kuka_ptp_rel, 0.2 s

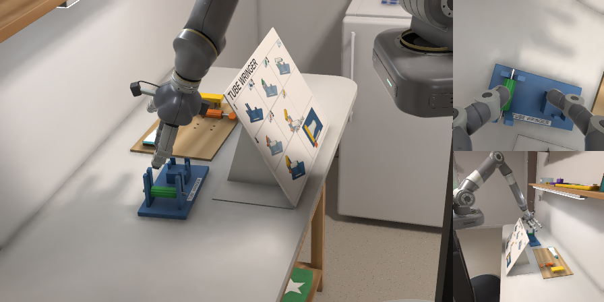R joints -18 41 -20 118 32 2 64, 628 -43 140, 37 -17 -91, -5 -98 17, 47, tips 0 -36 176, 30 125 157, 0 34 178, -30 124 157. Torso joints 880. Base. Camera 524 1407 911, -3 -88 -48, -100 6 -5

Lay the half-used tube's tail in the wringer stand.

PTP_REL {A1 8.78, A2 -1.67, A3 6.87, A4 1.02, A5 -3.55, A6 -3.11, A7 -3.94}
GRIP(47.8)
